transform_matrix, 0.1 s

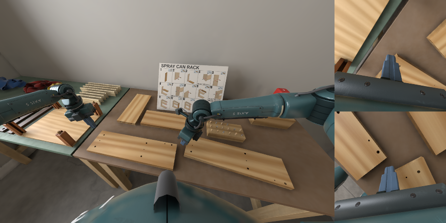R 405 -77 55, 4 19 -98, 80 -60 -8, 0. L 505 395 57, -4 -19 -98, 23 -96 18, 0. Base. Head 0 42. Camera 113 0 512, 74 0 -67, 0 -100 0
right matrix: 0.600 0.799 0.041 0.405 0.780 -0.596 0.192 -0.077 0.178 -0.083 -0.981 0.055; gripper: 0.000
left matrix: 0.973 0.229 -0.042 0.505 0.217 -0.957 -0.194 0.395 -0.085 0.180 -0.980 0.057; gripper: 0.000
base: 0.000 0.000 0.000
head: -0.001 0.735

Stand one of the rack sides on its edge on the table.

right matrix: 0.597 0.801 0.040 0.404 0.781 -0.593 0.196 -0.076 0.181 -0.086 -0.980 0.053
left matrix: 0.973 0.229 -0.042 0.504 0.216 -0.957 -0.194 0.393 -0.085 0.179 -0.980 0.054
